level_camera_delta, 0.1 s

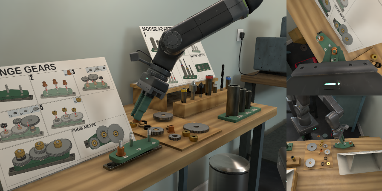R -18 255 824, -46 88 -15, -32 -1 95, 18. Camera 365, 0 23 97, 100 0 0

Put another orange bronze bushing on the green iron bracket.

R487508478499493500489
